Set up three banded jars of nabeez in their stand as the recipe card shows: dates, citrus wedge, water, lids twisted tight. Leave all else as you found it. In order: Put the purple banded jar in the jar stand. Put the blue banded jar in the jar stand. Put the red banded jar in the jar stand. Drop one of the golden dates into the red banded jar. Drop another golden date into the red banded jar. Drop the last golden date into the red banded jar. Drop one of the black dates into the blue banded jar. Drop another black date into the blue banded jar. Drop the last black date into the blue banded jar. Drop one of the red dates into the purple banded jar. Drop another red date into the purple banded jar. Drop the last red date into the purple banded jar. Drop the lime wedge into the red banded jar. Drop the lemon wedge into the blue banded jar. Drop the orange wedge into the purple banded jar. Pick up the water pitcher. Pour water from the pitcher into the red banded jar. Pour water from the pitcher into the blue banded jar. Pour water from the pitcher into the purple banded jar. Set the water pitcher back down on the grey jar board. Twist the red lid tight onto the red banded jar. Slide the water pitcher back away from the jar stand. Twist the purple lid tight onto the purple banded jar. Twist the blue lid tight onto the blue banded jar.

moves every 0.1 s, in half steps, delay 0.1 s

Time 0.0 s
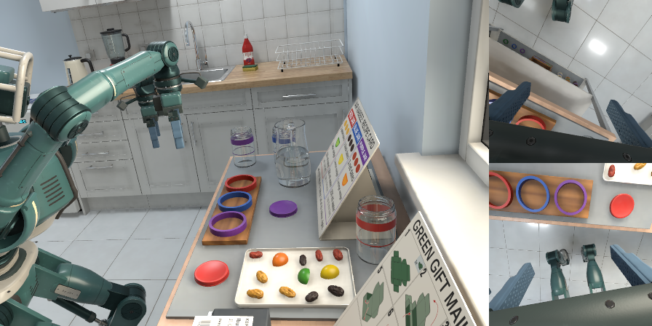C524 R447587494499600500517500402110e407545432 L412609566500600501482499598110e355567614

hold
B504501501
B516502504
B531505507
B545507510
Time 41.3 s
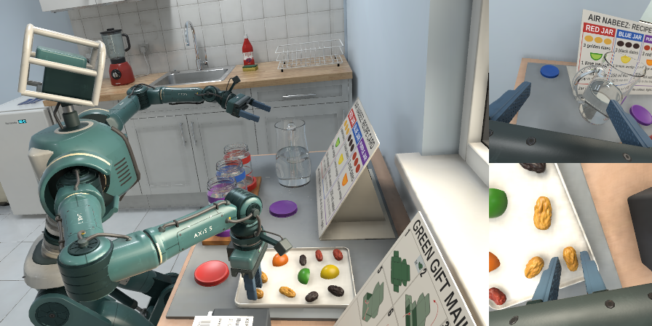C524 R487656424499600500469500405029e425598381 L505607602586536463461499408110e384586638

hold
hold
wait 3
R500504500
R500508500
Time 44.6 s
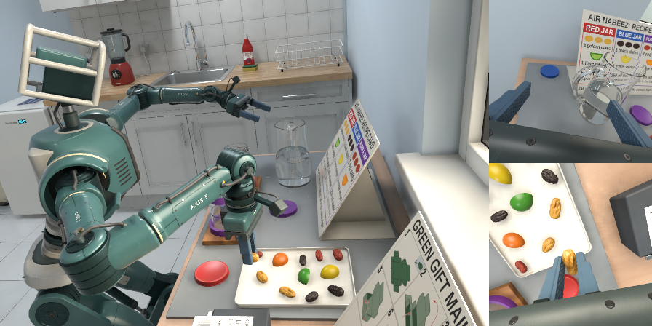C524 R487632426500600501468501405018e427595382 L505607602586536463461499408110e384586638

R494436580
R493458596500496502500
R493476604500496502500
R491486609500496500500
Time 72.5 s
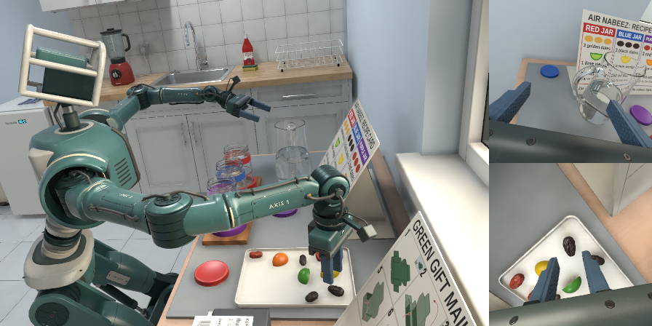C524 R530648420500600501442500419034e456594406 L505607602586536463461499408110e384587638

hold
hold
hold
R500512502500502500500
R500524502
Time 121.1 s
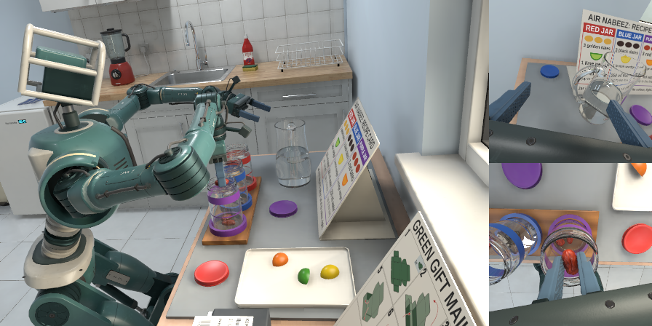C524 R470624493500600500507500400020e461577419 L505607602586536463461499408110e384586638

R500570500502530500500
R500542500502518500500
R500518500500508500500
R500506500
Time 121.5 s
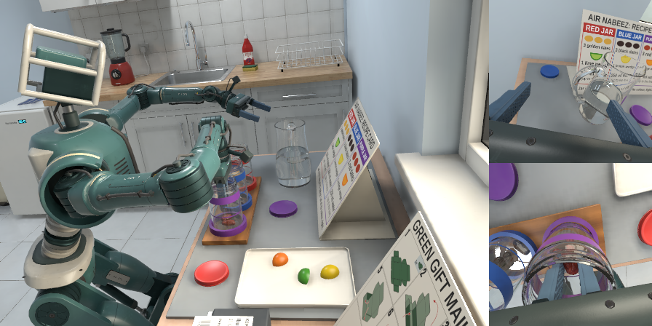C524 R470636493499600500487500401020e463583419 L505607602586536463461499408110e384586638

R500500500500500500500
R500500500
R500500500500500500510
hold
hold
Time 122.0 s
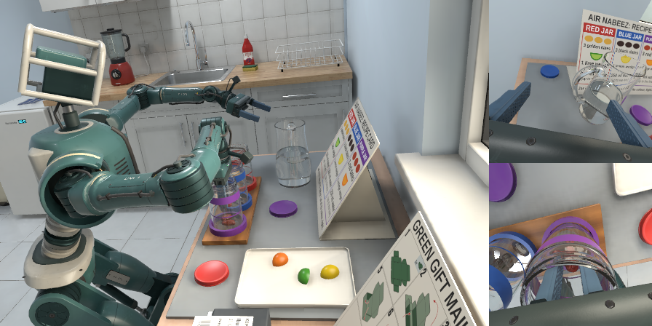C524 R470637493499600500486500401028e463584419 L505607602586536463461499408110e384586638

hold
R500496500
R500482500500494500500e496484498
R500462500500484500500
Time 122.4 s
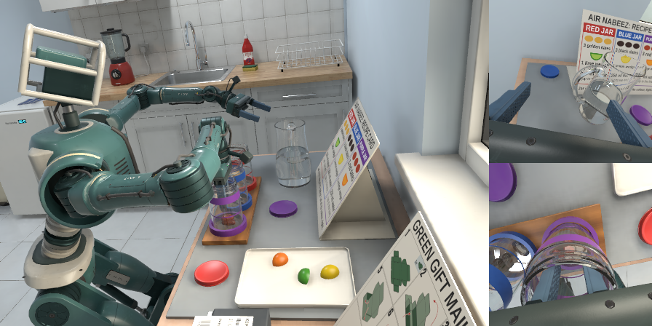C524 R470636493499600500487500401030e463584419 L505607602586536463461499408110e384586638

R500432500500474500500
R502410500500466500511
R508412492500462500500
R515428479500460500500
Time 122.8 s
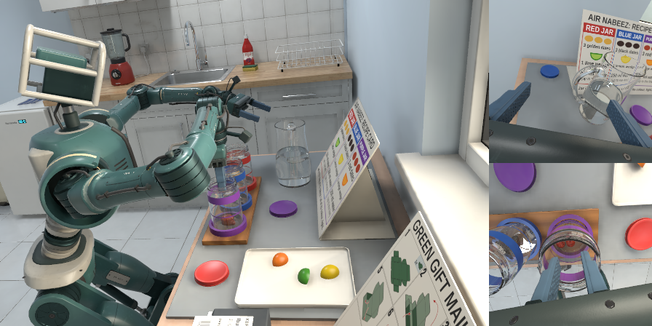C524 R470621493499600500507500400035e462578419 L505607602586536463461499408110e384587638

R532462458500460500500
R549494438500460500500
R562514423500460500500e477524449
R566520415500458500500
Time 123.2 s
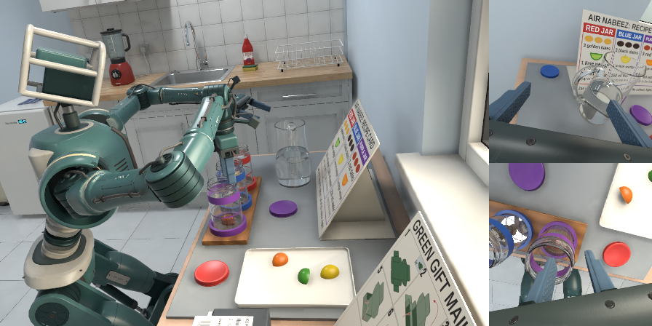C524 R478615483499600501536501407041e459578414 L505607602586536463461499408110e384587638

R568524413498456500500
R568528413498454500500
R568532417500454498500
R566540419500454498500
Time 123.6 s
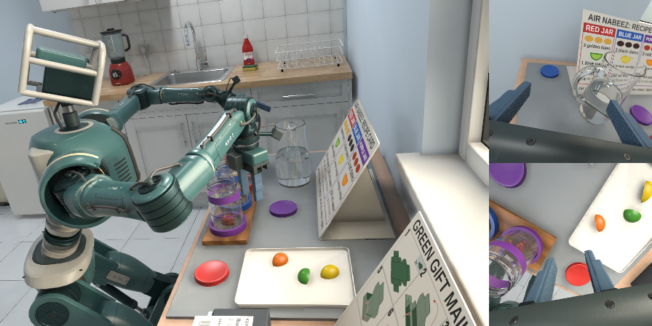C524 R492620465499600500563501423041e454584405 L505607602586536463461499408110e384586638

R562550421500454498500
R560560425498454500500e485520481
R557568431500454500500e489518487
R553574435500456498500
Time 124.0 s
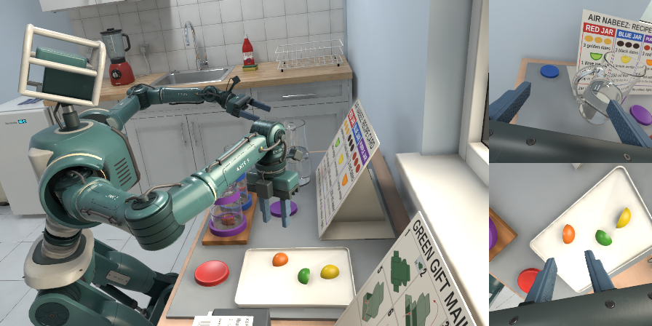C524 R505631448499600500585501447041e450589399 L505607602586536463461499408110e384586638

R545572442500460498500
R540564450498464498500
R528546465498474498500
R517526479500484500500
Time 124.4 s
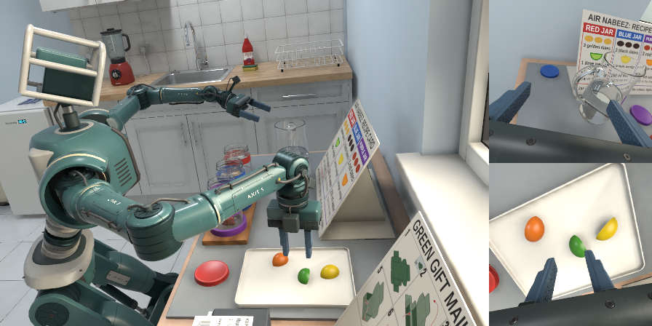C524 R514646436499600500596500472041e450594398 L505607602586536463461499408110e384587638

R508510492
hold
hold
hold
hold
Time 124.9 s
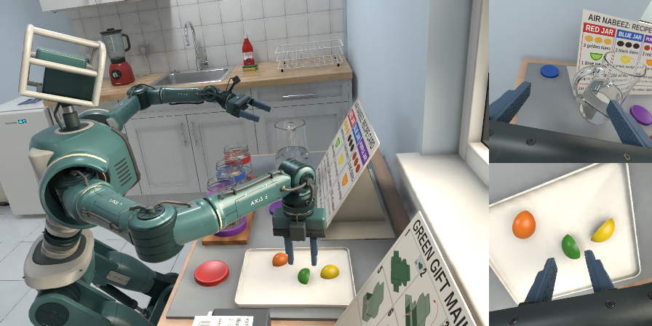C524 R515648435499600500597501477041e450595398 L505607602586536463461499408110e384587638

R500512500
R500524500500498498500
R500536500500496500500
R500542498500496500500
R500538500500496500500
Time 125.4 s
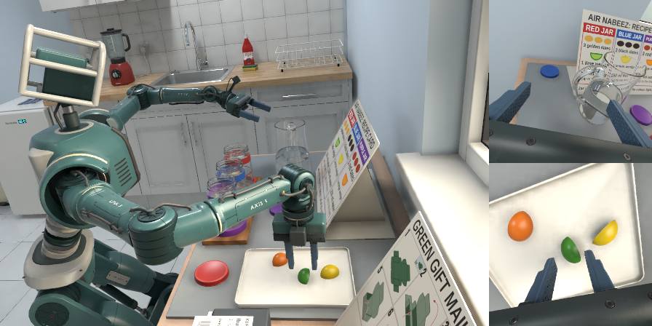C524 R515652435500600500598500478041e450596398 L505607602586536463461499408110e384587638

R498528500
R498514500
hold
hold
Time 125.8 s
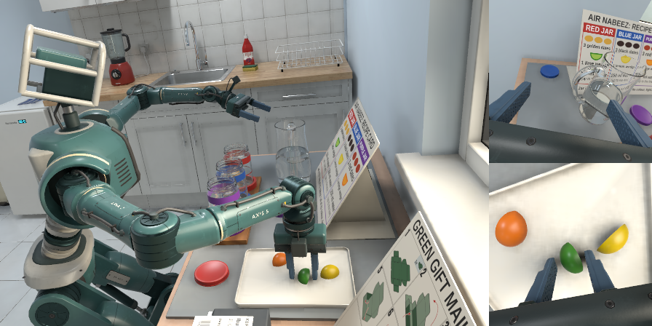C524 R515658435500600500598500480041e450598398 L505607602586536463461499408110e384587638

R500500500500500500497
hold
hold
R500500500500500500497
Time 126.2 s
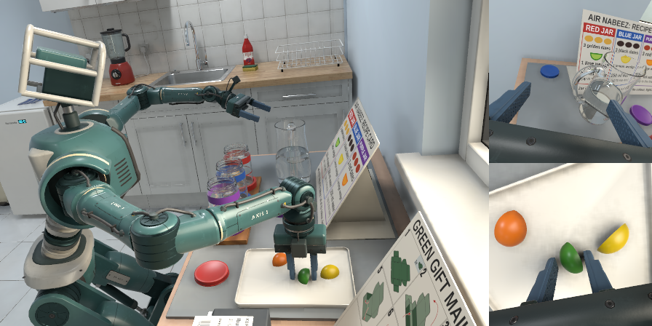C524 R515658435500600500598500480038e450598398 L505607602586536463461499408110e384587638

hold
R500500500500500500497
hold
R500500500500500500497
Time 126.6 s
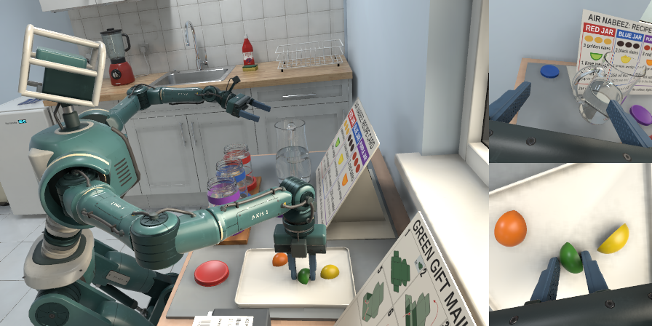C524 R515658435500600500598500480032e450598398 L505607602586536463461499408110e384587638

hold
R500500500500500500497
hold
R502500500500500500497
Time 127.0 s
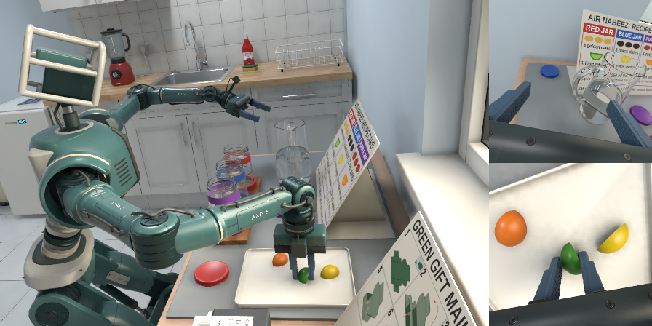C524 R515658435500600500598500480026e450598398 L505607602586536463461499408110e384587638

hold
R500500500500500500497
hold
R500500500500500500497
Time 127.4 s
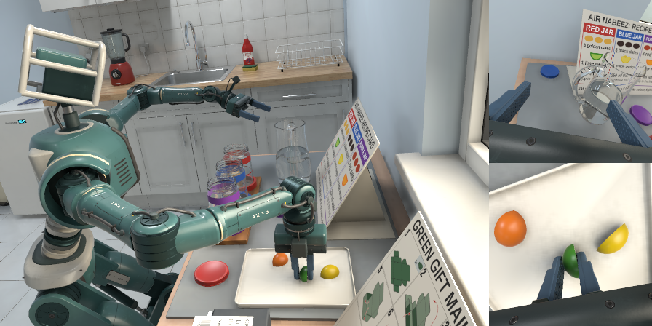C524 R515658435500600500598500480020e450598398 L505607602586536463461499408110e384587638

hold
hold
R500500500500500500497
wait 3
R500480500
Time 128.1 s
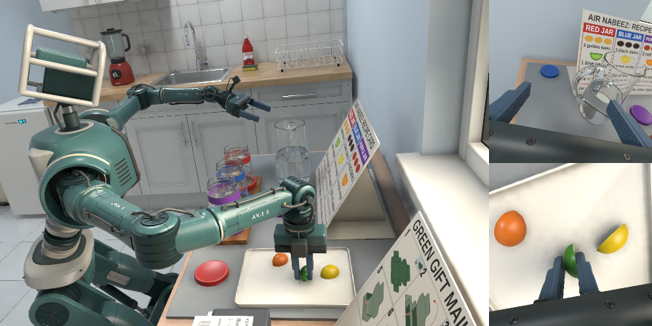C524 R515658435500600500598500480018e450598398 L505607602586536463461499408110e384587638

R498458502
R495434514500502500500e500474502
R491426530500508500500e506472508
R483434559500516500500e513474515
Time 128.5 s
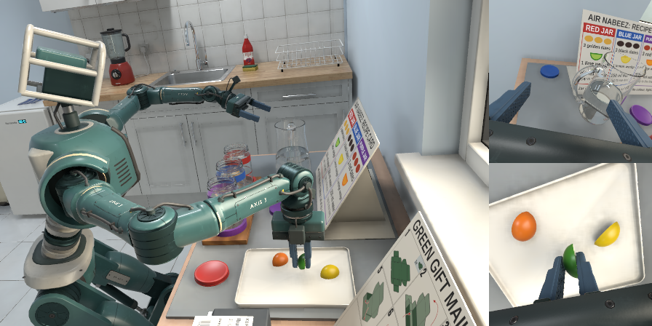C524 R514648436500600500598500479018e450596398 L505607602586536463461499408110e384587638

R474450583500524500500
R469460600500528500500
R467464602500530500500
R467464604500530500500
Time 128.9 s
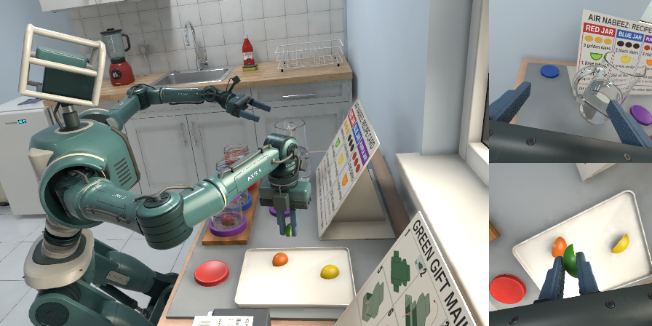C524 R509638454500600500592500462018e453591403 L505607602586536463461499408110e384586638

R467462604500530500500e533476550
R467464606500530500500e533476556
R467464604500530500500e531474561
R467464604502530502500e529474567
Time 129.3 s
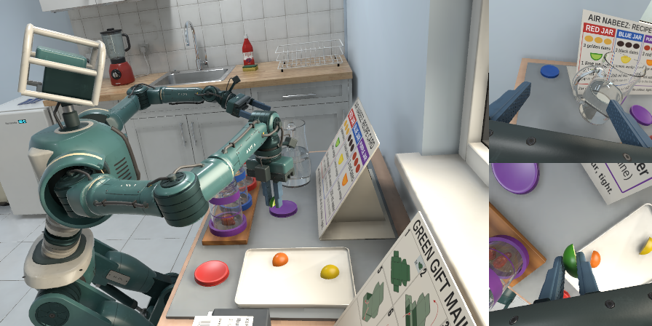C524 R502630476500600499582499443018e460587413 L505607602586536463461499408110e384586638

R467462604502530500500
R467464604500530500500
R467462604500530500500
R467464604502530500500
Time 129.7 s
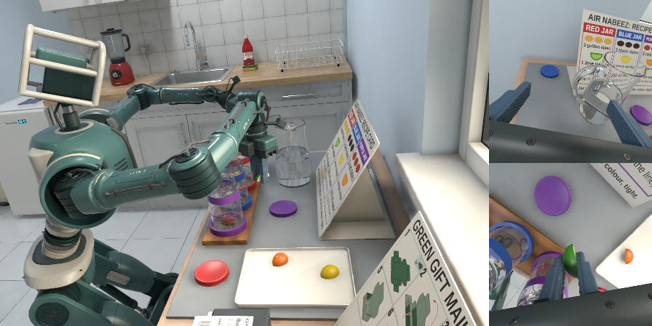C524 R495622498500600499568499426018e466582428 L505607602586536463461499408110e384586638

R467464604502530500500e508468588
R467464602502530500500e502466590
R467462604500530500500e495466594
R467464604500530500500
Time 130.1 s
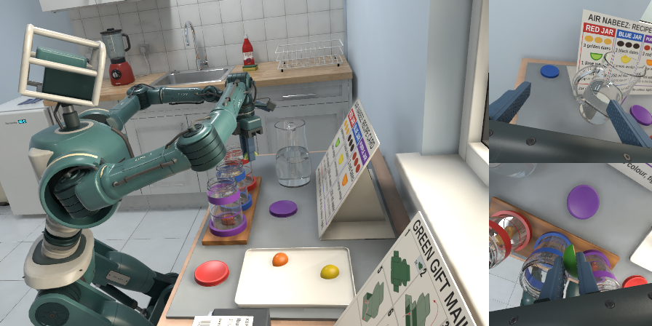C524 R489614520500600500550500413018e468575447 L505607602586536463461499408110e384586638

R467464604500530500500
R467470604502530500500
R467480602502532500500
R472510589502536500500
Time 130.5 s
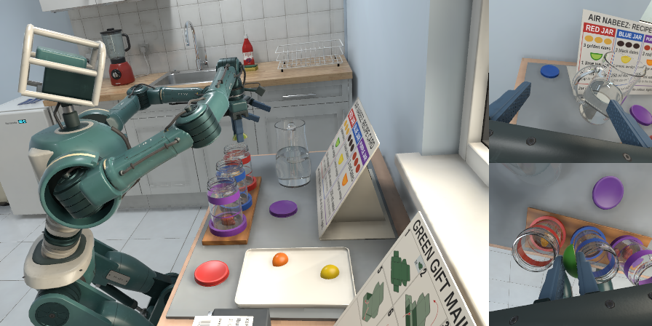C524 R482608542500600500530500404018e465570469 L505607602586536463461499408110e384586638

R479542571500538498500e481512561
R488580543500536498500e497528530
R493600520502532500500e512542505
R498606506502530500500e518548493
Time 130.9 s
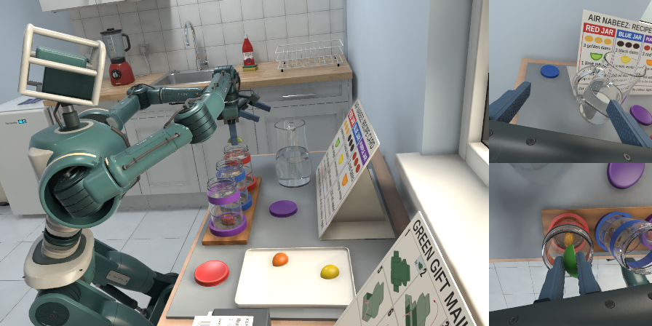C524 R478619555500600499503499400018e461572483 L505607602586536463461499408110e384586638

R502592500502526500500e516540491
R500566500500516500500
R502538500500510500500
R500518500
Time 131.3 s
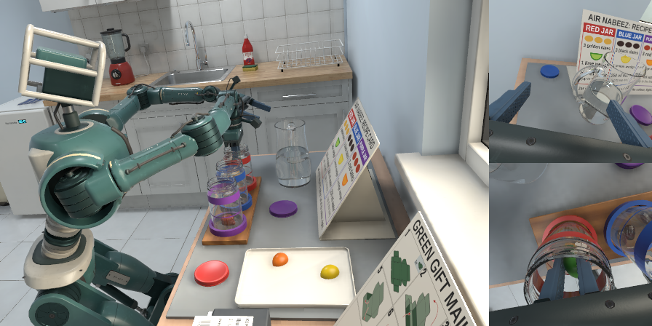C524 R478636555500600499488499401018e464581482 L505607602586536463461499408110e384587638

hold
hold
hold
R500498500500500500513
hold
